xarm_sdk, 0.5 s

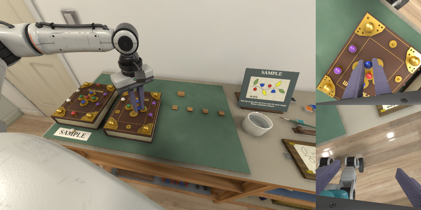R 311 -309 295, 0 0 -100, -17 -98 0, 128. L 404 260 117, 0 0 -100, -88 48 -1, 18. Base. Head 27 46. Camera 142 37 479, 62 32 -72, 46 -89 0
right.set_servo_cartesian([310.7, -309.1, 295.0, -179.8, 0.0, -10.0])
right.set_gripper_position(850)
left.set_servo_cartesian([403.8, 260.2, 117.3, -179.7, -0.1, -118.7])
left.set_gripper_position(119)
base.move(0.0, 0.0, 0.0)
head.move(27.1, 46.0)

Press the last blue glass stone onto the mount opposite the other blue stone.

right.set_servo_cartesian([310.9, -309.3, 294.8, -179.8, 0.0, -10.0])
left.set_servo_cartesian([396.7, 286.2, 98.2, -180.3, 0.1, -132.4])
left.set_gripper_position(1)
base.move(0.0, -0.1, 0.0)
